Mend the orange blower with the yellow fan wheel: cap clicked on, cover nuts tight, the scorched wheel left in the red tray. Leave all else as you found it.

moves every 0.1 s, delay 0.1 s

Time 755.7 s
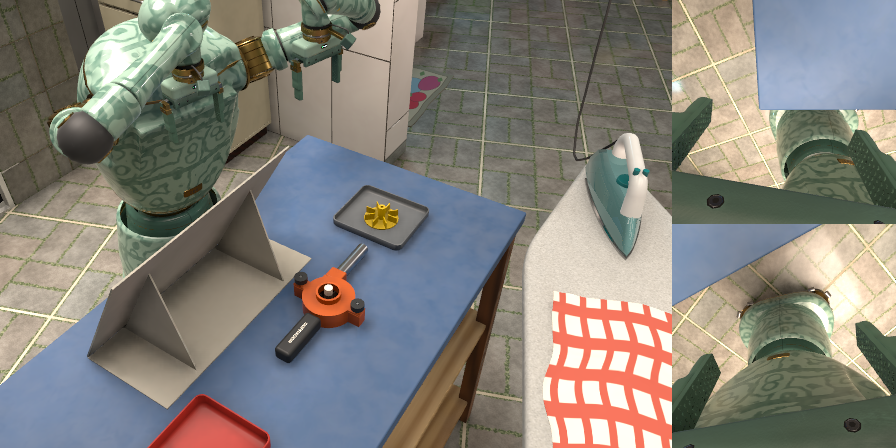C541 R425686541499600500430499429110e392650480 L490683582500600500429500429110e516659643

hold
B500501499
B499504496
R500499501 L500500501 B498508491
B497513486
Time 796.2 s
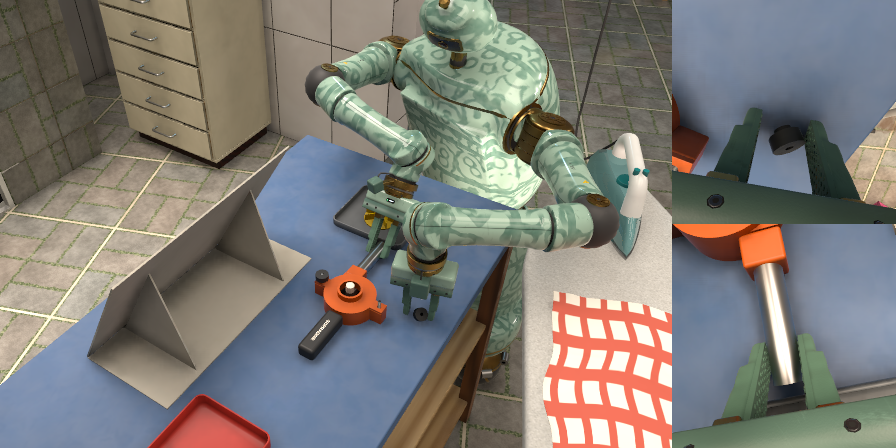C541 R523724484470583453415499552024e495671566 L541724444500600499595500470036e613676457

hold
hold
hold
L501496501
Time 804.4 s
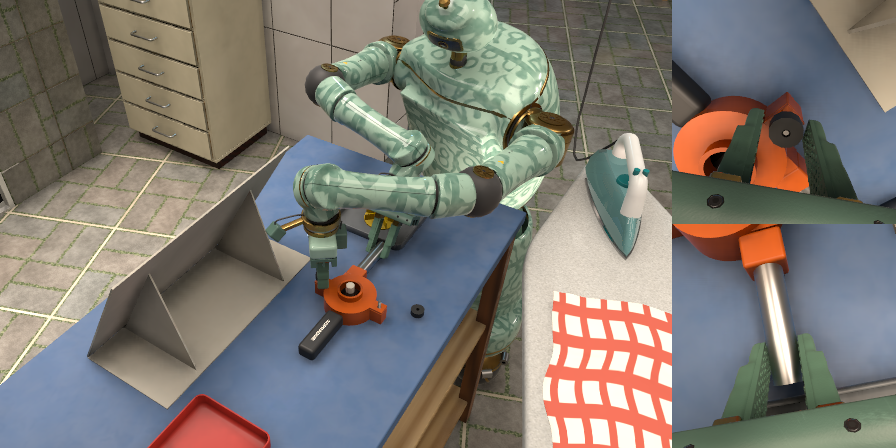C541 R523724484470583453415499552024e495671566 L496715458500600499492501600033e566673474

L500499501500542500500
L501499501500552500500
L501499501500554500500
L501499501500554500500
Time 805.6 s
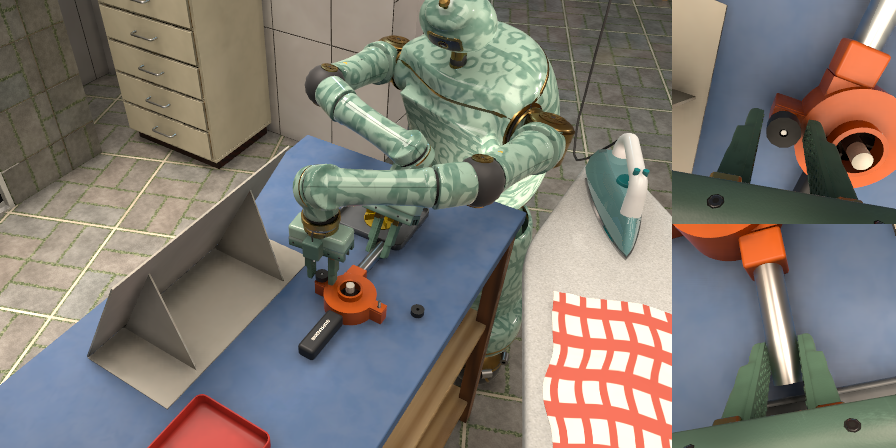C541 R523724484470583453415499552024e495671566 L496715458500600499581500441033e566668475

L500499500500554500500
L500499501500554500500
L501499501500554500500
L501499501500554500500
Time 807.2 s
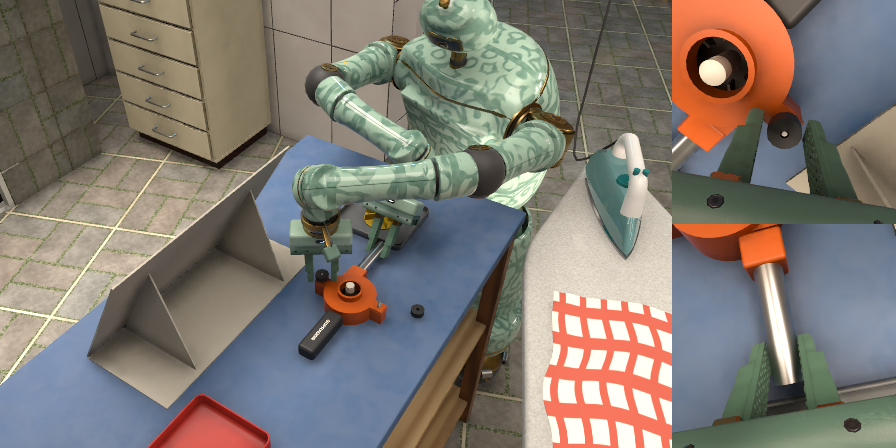C541 R523724484470583453415499552024e495671566 L496716458500600499400500497024e566664477

hold
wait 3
L501499500500477500500
L501499500500454500500
L501499500500444500500
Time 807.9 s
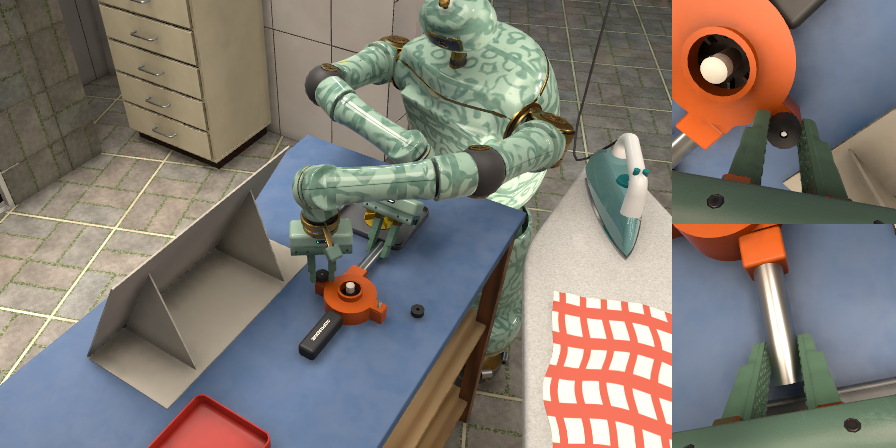C541 R523724484470583453415499552024e495671566 L496716458500600499403500475024e566664476

L501499501500443500500e500507497
L501499501500443500500
L501498501500444500500
L500499501500444500500
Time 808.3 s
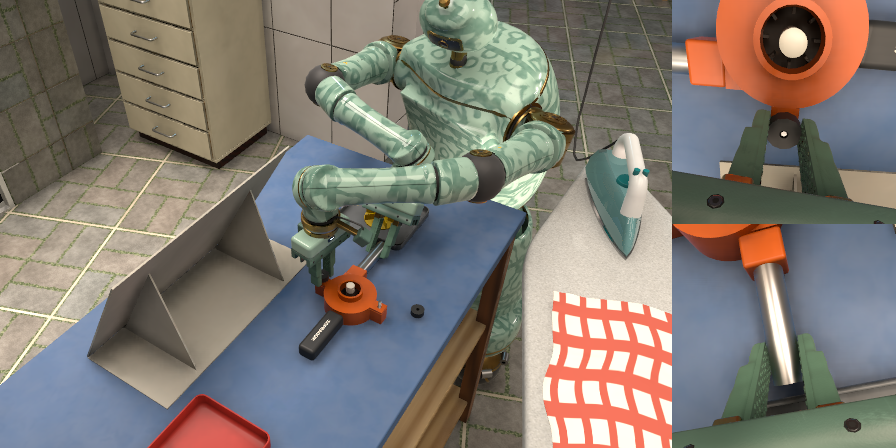C541 R523724484470583453415499552024e495671566 L496716458500600500453500412024e566667476

L500498500499443500500
L501498500499443500500
L501498500500444500500
L501498501500444500500
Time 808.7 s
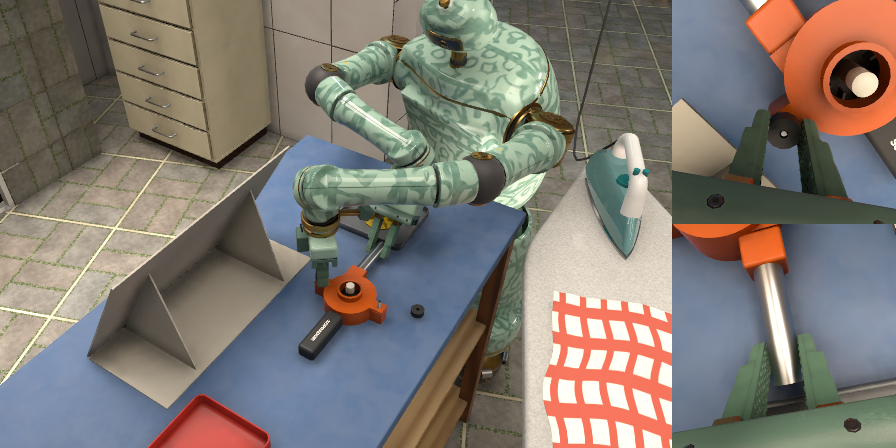C541 R523724484470583453415499552024e495671566 L496716458500600499533500406024e567668475

L501498501500443499500
L501498501500443499500
L501498500499444499500
L501498500499443500500
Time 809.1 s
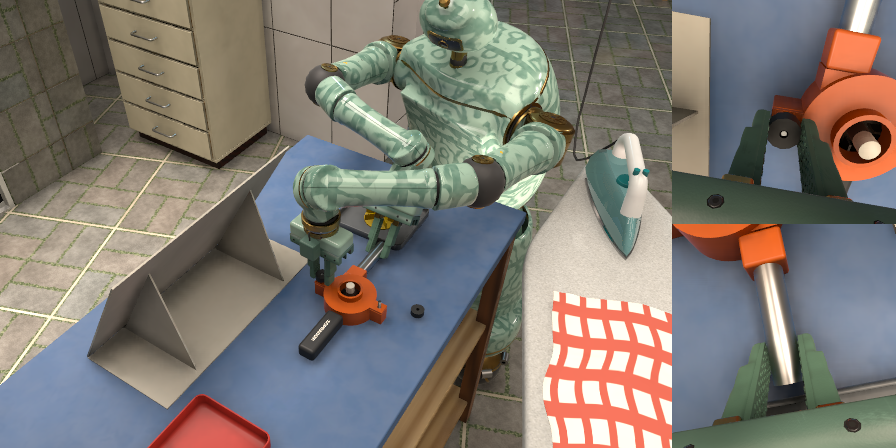C541 R523724484470583453415499552024e495671566 L496716458500600500592500461024e566669475

L501498500500444500500
L501498501500443500500
L501498501500443499500
L501498500500443500500
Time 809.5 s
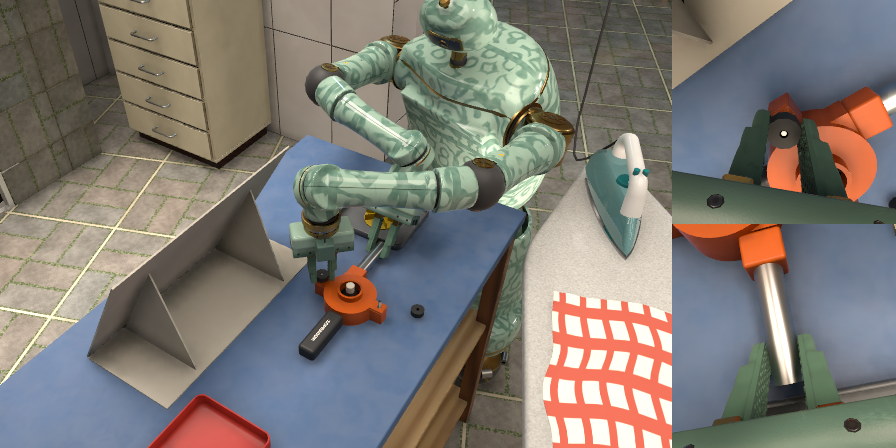C541 R523724484470583453415499552024e495671566 L496715458500600499591501541024e566670475

L501498500500444500500
L501498500500444500500
L501498500500443500500
L501498500500444500500
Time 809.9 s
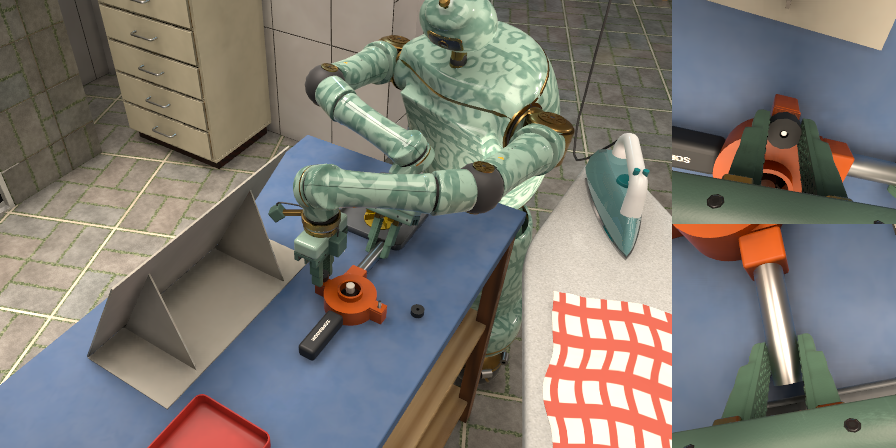C541 R523724484470583453415499552024e495671566 L496715458500600499521501598023e566672474

L501498501500447500510
L501498501500467500500
L500498501500487500500
L500500501
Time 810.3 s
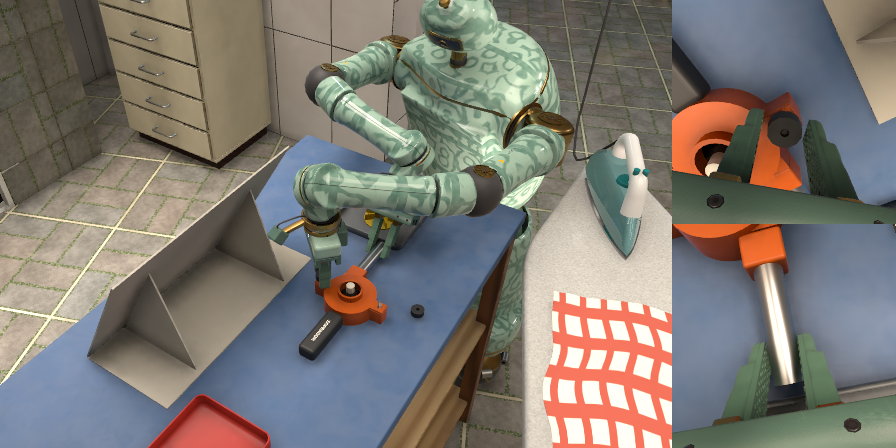C541 R523724484470583453415499552024e495671566 L496715458500600499471501596033e566673474

L500500501500504500500
L501499501500523500500
L501499501500543500500
L500499500500552500500
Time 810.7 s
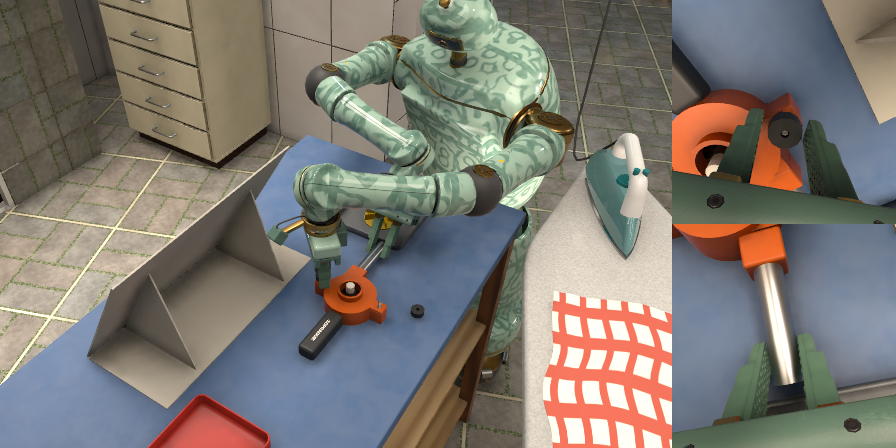C541 R523724484470583453415499552024e495671566 L496715458500600499493501600034e566672474

L500499500500554500500
L500499501500554500500
L501499501500554500500
L501499501500554500500
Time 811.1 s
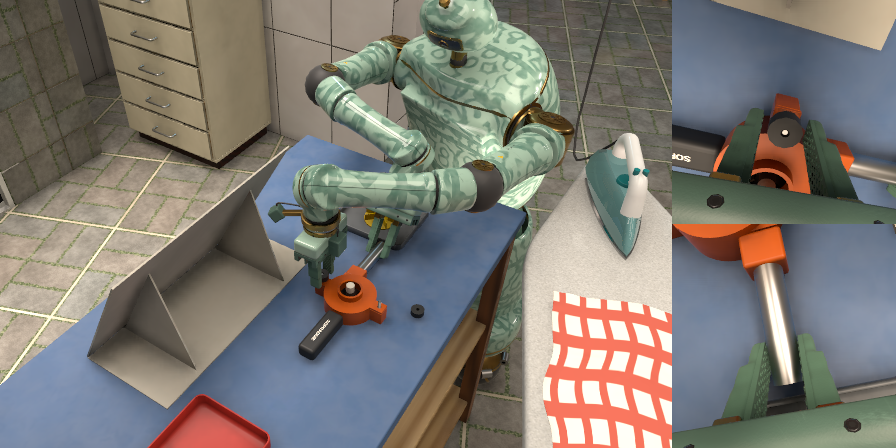C541 R523724484470583453415499552024e495671566 L496715458500600499566500575034e566670475

L500499501500554500500
L500499501500554500500
L500499501500554501500e501500499
L501499500500554501500
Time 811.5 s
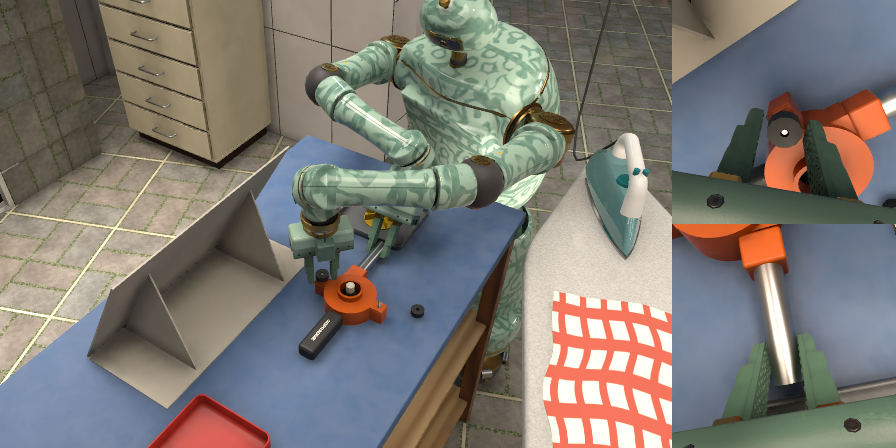C541 R523724484470583453415499552024e495671566 L496715458500600499600500506034e566669475

L501499500500554500500
L500499501500554500500
L500499501500554500500
L501499500500554500500
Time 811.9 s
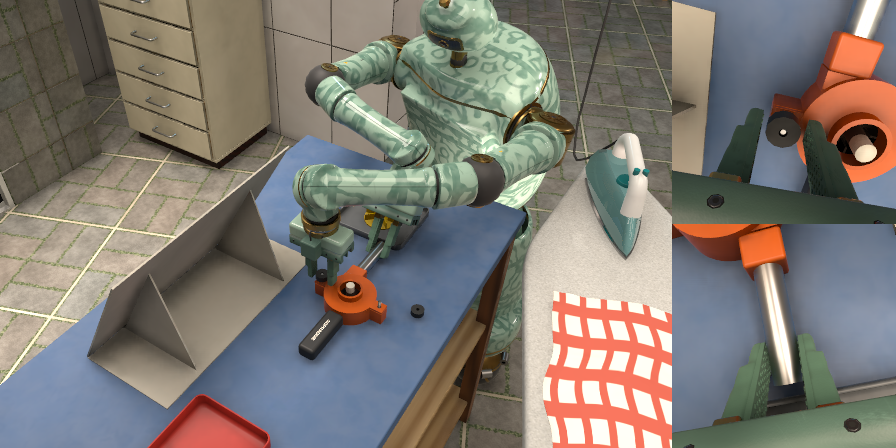C541 R523724484470583453415499552024e495671566 L496715458500600499567499426034e566668475

L500499500500554501500
L500499501500554501500
L501499501500554500500
L501499501500555500500
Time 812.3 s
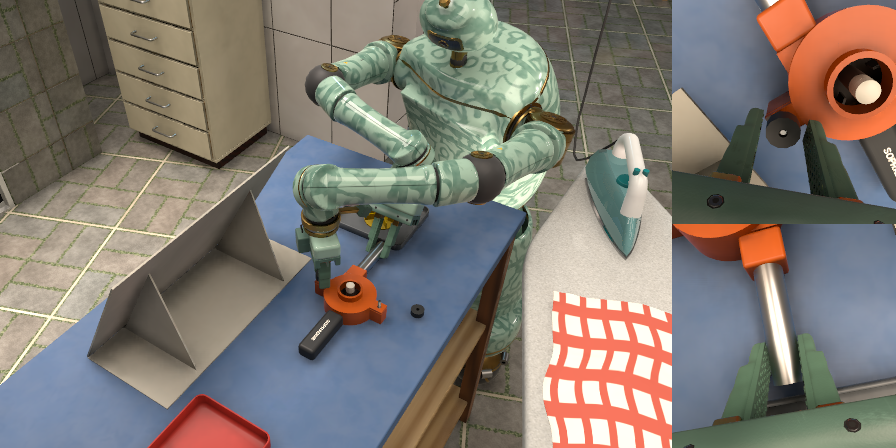C541 R523724484470583453415499552024e495671566 L496715458500600499504499400034e566666476

L500499500500554500500
L500499500500554500500
L500499501500554500500
L501499501500554500500
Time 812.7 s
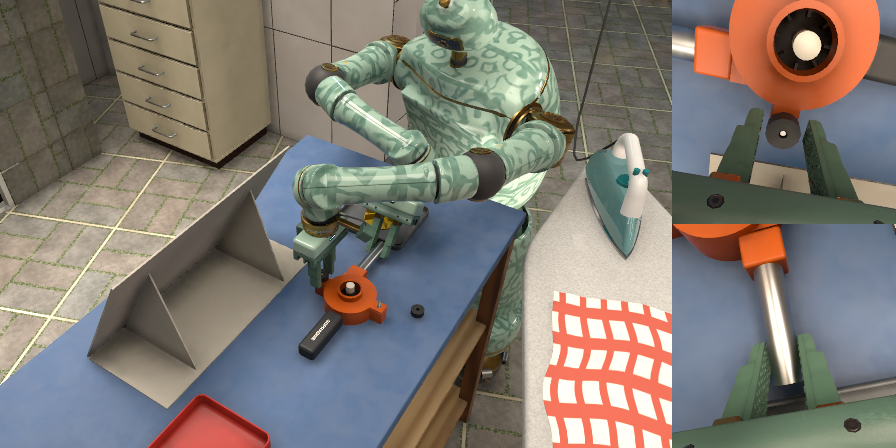C541 R523724484470583453415499552024e495671566 L496715458500600499424499435034e566665476

L501499500500551500500
L501499500501532500500
hold
L500500501500501500500
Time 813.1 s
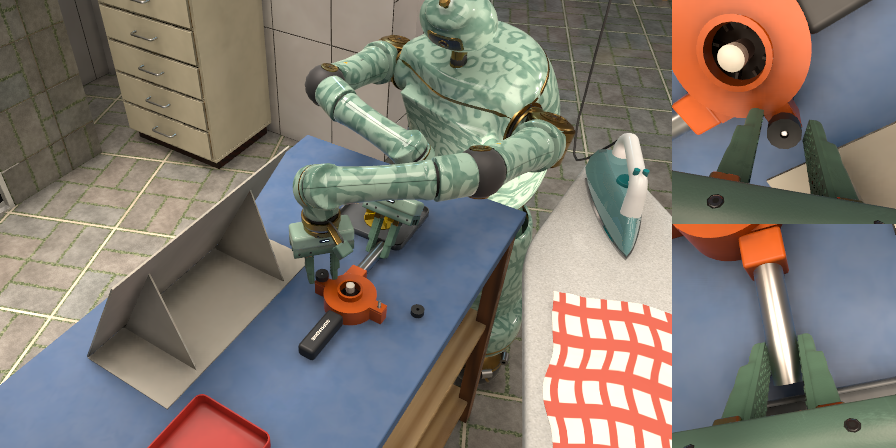C541 R523724484470583453415499552024e495671566 L496715458500600499403500478033e566664476

L500500501500500500466
hold
hold
hold
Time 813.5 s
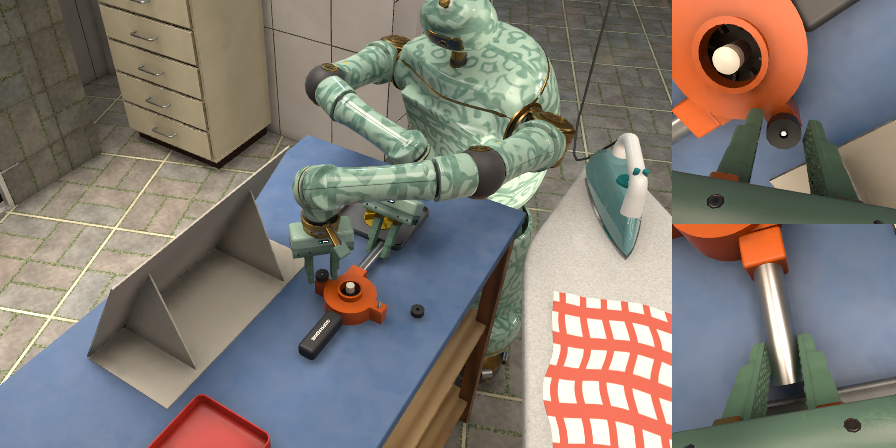C541 R523724484470583453415499552024e495671566 L496715458500600500402500478033e566665477

hold
hold
hold
hold
L501499500500477500500
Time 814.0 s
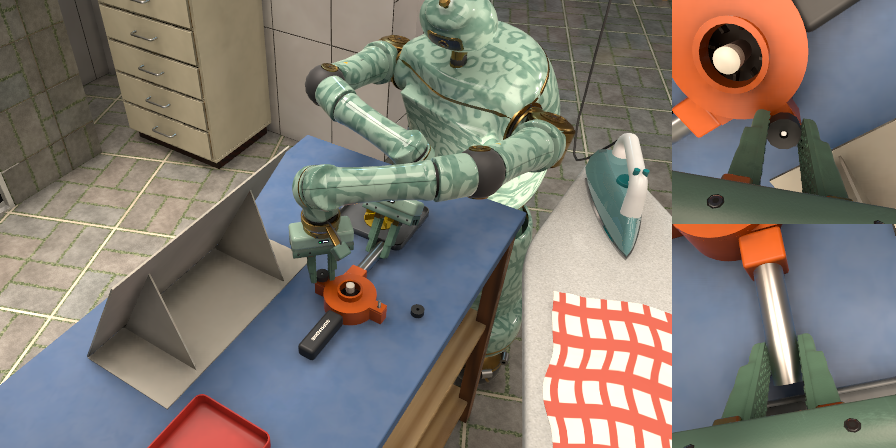C541 R523724484470583453415499552024e495671566 L496715458500600500402500478024e566665476

L501499500499454500500
L501499500499444500500
L501499500500444500500
L501499500500444500500
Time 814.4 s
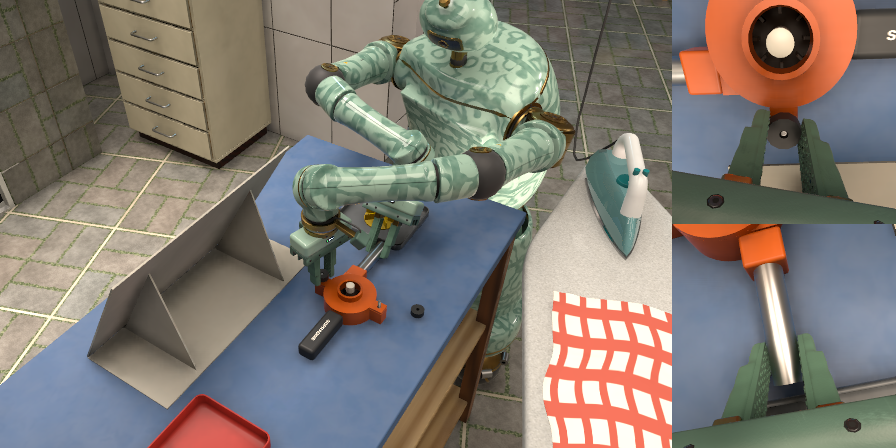C541 R523724484470583453415499552024e495671566 L496715458500600499442499418024e566665476

L501499500500443500500
L500499500500443500500e499507498
L500499500500443499500
L501499500500444499500
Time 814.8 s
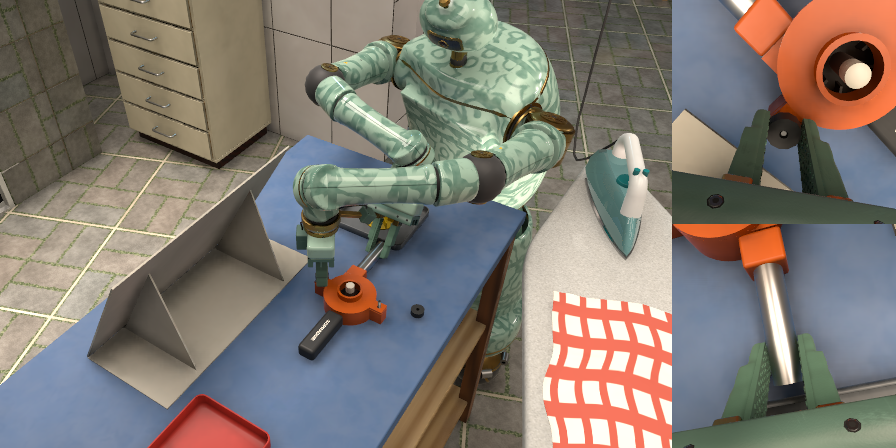C541 R523724484470583453415499552024e495671566 L496715458500600500532500405024e566667476

L501498500499444500500
L501498500499443500500
L501498500499443500500
L500498501500444500500
